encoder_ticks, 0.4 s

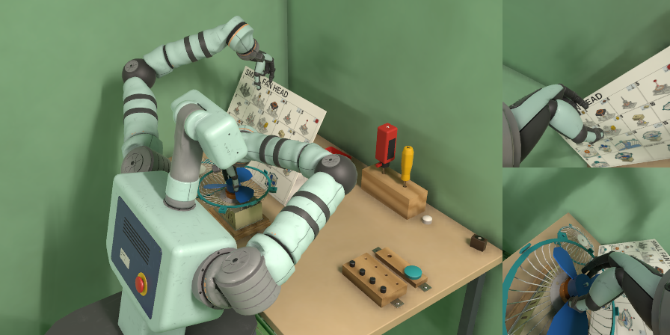R joints 125 15 -78 98 96 -60 55, 355 239 122, 3 2 -100, 21 98 2, 47, tips 12 10 104, 20 69 105, 5 69 105. L joints 147 93 -103 96 -121 100 -161, 562 377 313, 0 0 -100, -94 -34 0, 28, tips 13 -11 104, 12 -68 105, 5 -37 62. Torso joints 128. Base. Camera -266 -927 1006, 43 73 -54, 85 -53 -5
3465,2222,1157,3158,3142,1370,2678,47,12,10,104,20,69,105,5,69,105,3719,3103,872,3138,673,3182,218,28,13,-11,104,12,-68,105,5,-37,62,128,0,0,2048

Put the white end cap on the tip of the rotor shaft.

3491,2246,1180,3147,3207,1343,2657,42,12,13,104,20,66,105,5,67,105,3720,3103,872,3138,673,3183,219,29,12,-11,104,12,-68,105,5,-37,62,128,0,0,2048
